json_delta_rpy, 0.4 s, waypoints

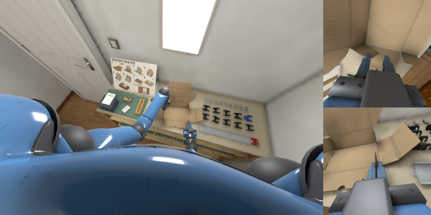R 408 -169 887, 92 5 -39, 5 -100 -1, 6. L 514 53 931, 3 -1 -100, -100 -7 -3, 35. Base. Head 9 63. Camera 90 10 1751, 45 7 -89, 15 -99 0

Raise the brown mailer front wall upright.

{"right": {"position": {"x": 2.3, "y": 0.0, "z": 1.2}, "rotation": {"roll": -0.3, "pitch": 5.3, "yaw": 0.2}, "grip": 0.00}, "left": {"position": {"x": -0.7, "y": 0.1, "z": -7.4}, "rotation": {"roll": 0.0, "pitch": 0.8, "yaw": 0.0}}, "base": {"forward": 0.1, "left": 0.0, "turn_left": 0.0}}
